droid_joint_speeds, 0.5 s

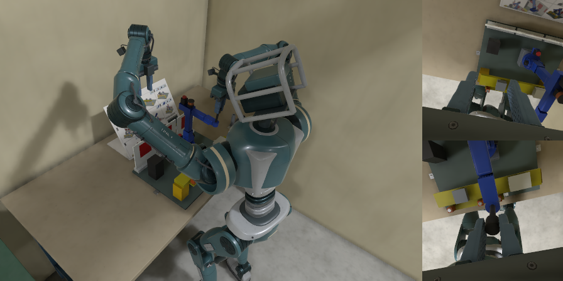R joints 132 23 -87 115 -51 89 78, 283 -26 398, 8 3 -100, 25 -97 -1, 19. L joints 142 36 -112 79 -52 109 54, 441 230 488, 0 0 -100, 25 -97 0, 44. Torso joints 414. Base. Camera -382 635 1029, 55 -52 -65, -63 -77 9

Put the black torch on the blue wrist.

[-0.11, 0.00, -0.10, 0.15, -0.16, -0.16, 0.07, 0.86, 0.00, 0.00, 0.00, 0.00, 0.00, 0.00, 0.00, 0.60, 0.000, 0.000, 0.000, 0.000]
